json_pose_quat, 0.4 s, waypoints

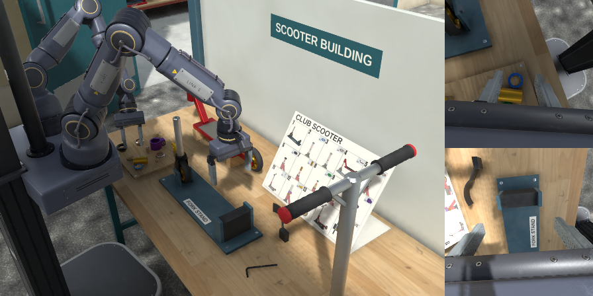R 314 -546 962, 0 0 -100, -99 17 0, 110. L 299 -14 842, -30 -49 -82, -85 52 0, 50. Base. Camera -387 -1318 1723, 55 63 -54, 73 -68 -5
{"right": {"position": [0.314, -0.546, 0.962], "rotation": [0.002, 0.645, -0.764, -0.001], "gripper": 0.110}, "left": {"position": [0.299, -0.014, 0.842], "rotation": [0.263, 0.468, -0.831, 0.146], "gripper": 0.050}, "base": [0.000, 0.000, 0.000]}

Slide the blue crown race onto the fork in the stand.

{"right": {"position": [0.314, -0.545, 0.963], "rotation": [0.001, 0.644, -0.765, -0.002]}, "left": {"position": [0.298, -0.027, 0.830], "rotation": [0.267, 0.480, -0.821, 0.155]}}
